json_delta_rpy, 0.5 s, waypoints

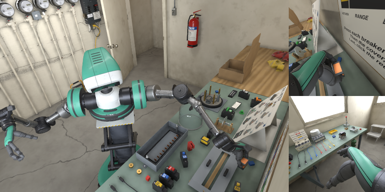R 422 -375 242, 12 70 -71, 98 -18 -1, 96, tips 15 -12 123, 21 106 124, 4 106 125, -13 107 122, -28 104 102. L 559 679 77, 31 22 -92, 60 -80 1, 22, tips 15 -21 124, 16 -73 125, 6 -45 63, -10 -42 57, -22 -41 51. Base. Camera 1083 203 912, -82 3 -57, 9 99 -9

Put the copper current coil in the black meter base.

{"right": {"position": {"x": 0.1, "y": -0.8, "z": 0.0}, "rotation": {"roll": 0.1, "pitch": 0.0, "yaw": 0.1}, "thumb": {"thumb_x": 0.0, "thumb_y": 0.1, "thumb_z": 0.0}}, "left": {"position": {"x": -30.1, "y": -47.8, "z": 34.7}, "rotation": {"roll": -0.1, "pitch": 0.1, "yaw": 0.0}, "grip": 0.08, "thumb": {"thumb_x": 1.6, "thumb_y": -17.1, "thumb_z": -3.8}, "index": {"index_x": 1.7, "index_y": 16.9, "index_z": -4.0}, "middle": {"middle_x": 0.0, "middle_y": 0.4, "middle_z": 0.0}, "ring": {"ring_x": 0.1, "ring_y": -1.9, "ring_z": -0.9}, "little": {"little_x": 0.4, "little_y": 0.1, "little_z": -0.1}}, "base": {"forward": 0.3, "left": -0.5, "turn_left": 0.0}}
